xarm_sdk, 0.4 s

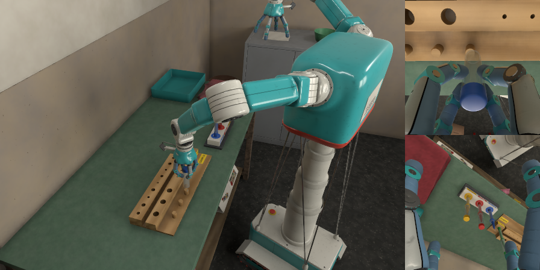R 359 -110 477, 0 0 -100, -19 98 0, 126, tips 0 -73 123, 72 0 123, 0 72 123, -72 0 123. L 323 523 113, 0 0 -100, 91 -42 0, 18, tips 0 16 122, 15 0 123, 0 -16 123, -17 0 123. Base. Camera -255 1131 903, 51 -63 -59, -78 -63 -1
right.set_servo_cartesian([358.9, -110.0, 477.3, -179.8, 0.1, -169.2])
right.set_gripper_position(850)
right.move_thumb(0.0, -72.6, 123.2)
right.move_index(72.4, 0.0, 123.3)
right.move_middle(0.0, 72.4, 123.3)
right.move_ring(-72.4, 0.0, 123.3)
left.set_servo_cartesian([323.4, 523.2, 113.0, -179.8, -0.1, 65.0])
left.set_gripper_position(124)
left.move_thumb(0.0, 16.3, 122.5)
left.move_index(15.1, 0.0, 122.5)
left.move_middle(0.0, -15.5, 122.7)
left.move_ring(-16.7, 0.0, 122.6)
base.move(0.0, 0.0, 0.0)

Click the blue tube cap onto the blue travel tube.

right.set_servo_cartesian([359.2, -110.0, 477.3, -179.8, 0.0, -169.2])
left.set_servo_cartesian([341.4, 465.6, 187.1, -179.7, 0.0, 64.9])
left.set_gripper_position(24)
left.move_thumb(0.0, -0.7, 112.5)
left.move_index(-10.9, 0.0, 105.5)
left.move_middle(0.0, 9.5, 106.7)
left.move_ring(8.3, 0.0, 106.6)
base.move(0.1, 0.0, 0.0)
